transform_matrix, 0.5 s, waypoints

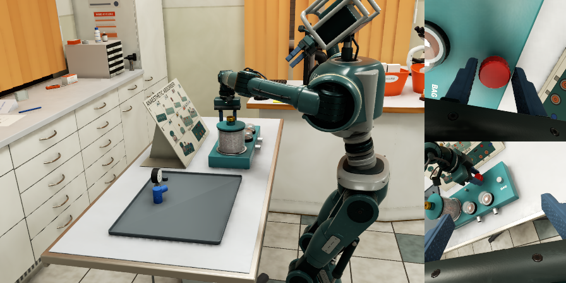R 287 -315 333, 67 32 -67, 4 -92 -39, 110. L 512 -113 86, -1 0 -100, 97 23 -1, 45. Base. Camera -91 1487 659, 37 -86 -35, -93 -38 -4
right matrix: 0.744 0.040 0.667 0.287 -0.234 -0.919 0.317 -0.315 0.626 -0.391 -0.675 0.333; gripper: 0.110
left matrix: -0.234 0.972 -0.010 0.512 0.972 0.234 0.005 -0.113 0.007 -0.009 -1.000 0.086; gripper: 0.045
base: 0.000 0.000 0.000

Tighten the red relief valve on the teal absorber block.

left matrix: -0.236 0.972 -0.010 0.512 0.972 0.236 0.005 -0.113 0.007 -0.009 -1.000 0.086; gripper: 0.001
